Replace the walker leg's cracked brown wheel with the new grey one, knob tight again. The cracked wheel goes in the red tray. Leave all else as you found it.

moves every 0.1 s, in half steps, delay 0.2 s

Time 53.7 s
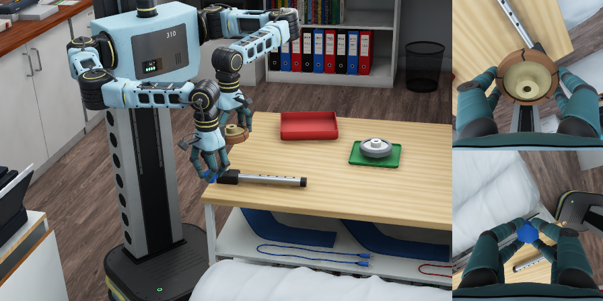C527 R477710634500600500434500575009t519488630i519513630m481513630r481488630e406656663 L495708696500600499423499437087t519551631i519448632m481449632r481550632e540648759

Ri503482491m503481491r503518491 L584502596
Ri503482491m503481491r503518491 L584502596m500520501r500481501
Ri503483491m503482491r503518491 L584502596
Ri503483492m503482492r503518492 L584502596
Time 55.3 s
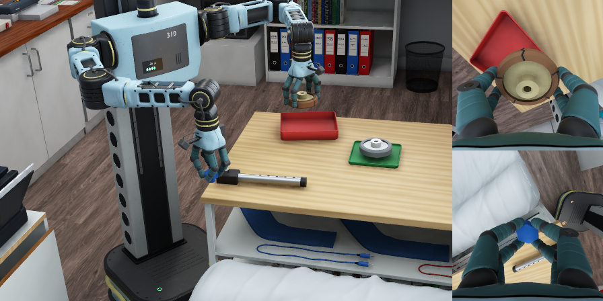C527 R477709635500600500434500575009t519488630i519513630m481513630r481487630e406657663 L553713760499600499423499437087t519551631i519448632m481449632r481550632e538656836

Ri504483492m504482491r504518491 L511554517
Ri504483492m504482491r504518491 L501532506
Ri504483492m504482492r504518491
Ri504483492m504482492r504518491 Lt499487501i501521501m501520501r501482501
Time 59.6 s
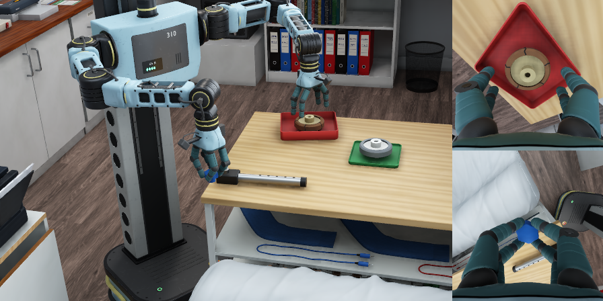C527 R477709635500600500434500575009t519488630i519513630m481513630r481487630e406657663 L560720761502600498423500437103t519559631i519441631m481440632r481559631e538656836

Ri505483492m505482492r505518491e502496499 L585494400495500494500e551488399
Rt498511495i505483492m505482492r505518491e502496499 L585496400492500493500e542486395
Ri505483492m505482492r505518491 L585496400492500493500e535488390
Ri505483492m505482492r505518491 L587496399492500493500e527490387
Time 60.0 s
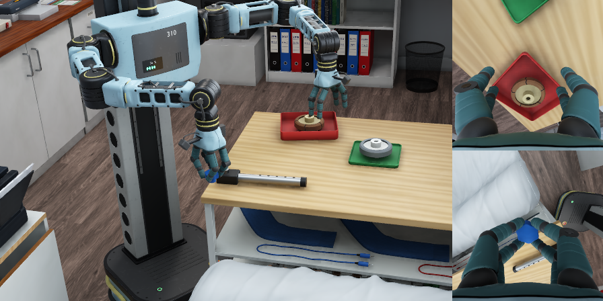C527 R478709634500600500434500575009t519488630i519513630m481513630r481487630e406656663 L575718744503600495422499437103t519559631i519441631m481440632r481559631e547655819

Ri505483492m505482491r505518491 L587498399494500492500
Ri505483492m505481491r505519491 L588498396493500490500
Ri505482492m505481491r505519491 L585504402493500490500
Ri505482492m505481491r505519491 L578512408493500490500
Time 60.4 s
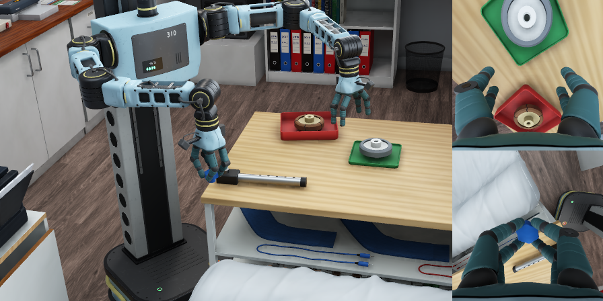C527 R477709634500600500434500575009t518488630i519513630m481513630r481487630e406656663 L588718729506599492422499437103t519559631i519441631m481440632r481559631e550653804

Ri505482492m505481491r505519491 L562524428
Ri505482492m505481491r505519491 L537536454
Ri505482491m505481491r505519490 L516534478
Ri505482491m505481491r505519490 L504522495498500496500
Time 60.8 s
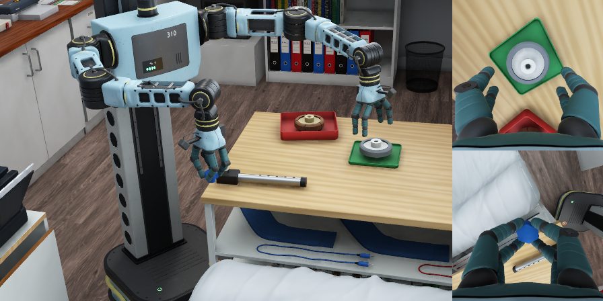C527 R477709634500600500434500575009t518488630i519513630m481513630r481488630e406656663 L601721714509599489422500437103t519559631i519441631m481440632r481559631e549656782

Ri505483492m505481491r505518491
Ri505483492m505481491r505518491
Ri505482492m505481491r505518491
Ri505482492m505481491r505518491
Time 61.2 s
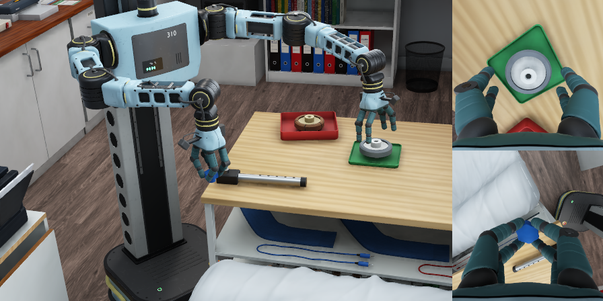C527 R477709634500600500434500575009t518488630i519513630m481513630r481488630e405656663 L603725712510599488422500437103t519559631i519441631m481440632r481559631e548658777

Ri505482492m505481491r505518491 L496506500t500507500i500493501m500494500r500507500
Ri505482492m505481491r505518491 L495520498i500493501
Ri505482492m505481491r505518491 L495534498i500495500
Ri505482492m505481491r505518491 L496544500t500501500
Ri505482491m505481491r505518491 L496546502
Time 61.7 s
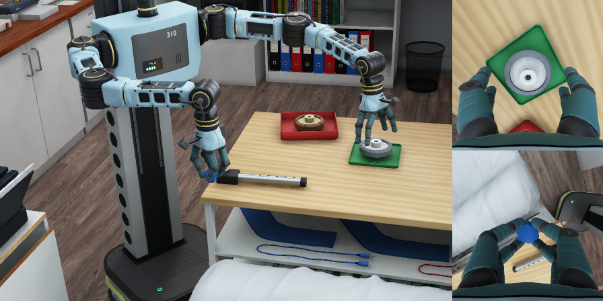C527 R477709634500600500434500575009t518488630i519513630m481513630r481488630e406656663 L603727712510599488422500437112t519566631i519434632m481435632r481565631e548659776

Ri505483491m505481491r505518491 L496542502
Ri505483491m505481491r505518491 L496530502
Ri505483492m505481491r505518491 L496516502
Ri505482492m505481491r505518491
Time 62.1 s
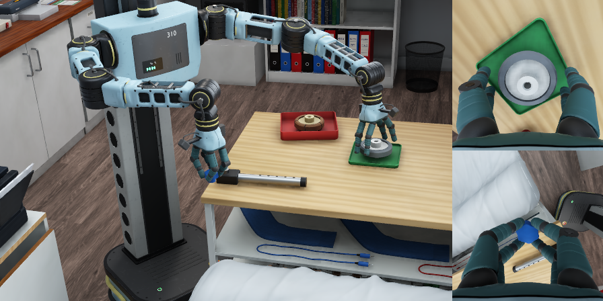C527 R477709634500600500434500575009t518488630i519513630m481513630r481488630e406656663 L603735712510599488422500437112t519566631i519434631m481434631r481566631e547663774

Ri505482492m505481491r505519491
Ri505482491m505481490r505519490
Ri505482491m505481490r505519490
Ri505482492m505481491r505519491
Ri505482491m505481491r505519491
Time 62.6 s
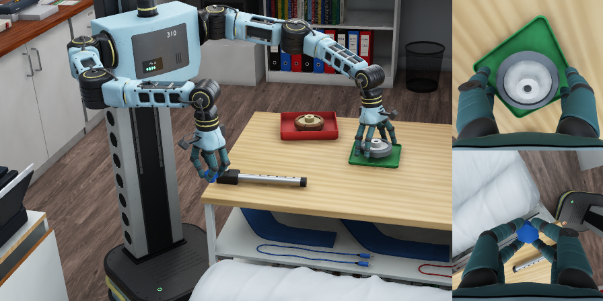C527 R477709634500600500434500575009t518488630i519513630m481513630r481488630e406656663 L603736711510599488422500437112t519566631i519434631m481434631r481566631e546664774

Ri505482491m505480491r505519490 L495496503
Ri505482491m505480491r505519490
Ri505482491m505480491r505519490
Ri505482491m505480490r505519490
Ri505481491m505480490r505519490
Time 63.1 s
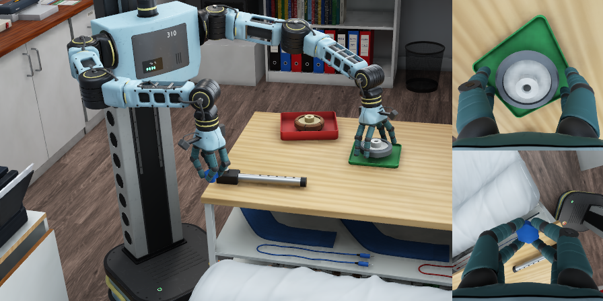C527 R477709634500600500434500575009t518488630i519513630m481513630r481488630e406656663 L602736711510599488422500437112t519566631i519434631m481434631r481566631e547664774

Ri505481491m505480490r505519490
Ri505481491m505480490r505519490 Lt500494500i500506500m500506500r500494500
Ri505481491m505480490r505519490 Lt500488500i500512500m500512500r500488500
Ri505481491m505480490r505519490
Ri505481490m505480490r505519490 Lt500491499i500509499m500510499r500490499
Ri505481490m505480490r505519490 L496498502t500493501i500512502m500511502r500489502
Ri505481490m505480490r505519490 Lt500480501i500531500m500530500r500470500
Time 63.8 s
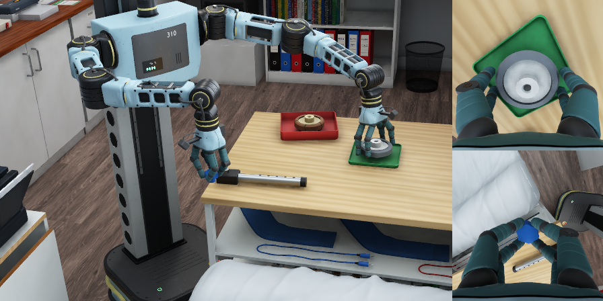C527 R477709634500600500434500575009t518488630i519513630m481513630r481488630e406656663 L602736712510599488422500437094t519555632i519445631m481445632r481556632e547664774

Ri505482491m505480490r505519490 L496494502t500475500i500538498m500537498r500463498
Rt499512495i505482491m505480490r505519490 L496480502t500478500i500534498m500533498r500466498
Ri505482491m505480490r505519490 L496458502500498500500t500480500i500533498m500532498r500469499
Ri505482491m505480490r505519490 L496422502500494500500t499482500i500530499m500529499r500472499
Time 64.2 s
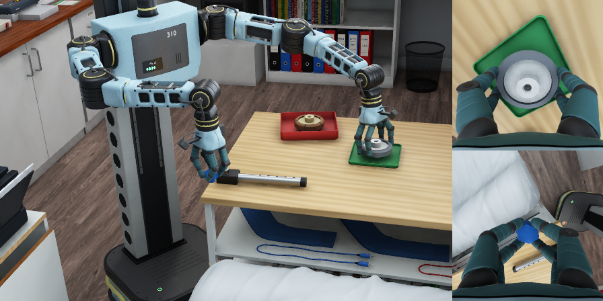C527 R477709634500600500434500575009t518488630i519513630m481513630r481488630e406656663 L602736712510599488422500437086t519551632i519449632m481449632r481551632e547663774

Ri505481491m505480490r505519490 L492394502500488500500t499484501i500527500m500526500r500475500
Ri505481491m505480491r505519490 L481376498500484500500t499485501i500525500m500524500r500477500
Ri505482491m505480491r505519490 L463378494500480500500t500486501i500523500m500522500r500479501
Ri505482491m505480491r505519490 L431404488500480500500t500487501m500521501
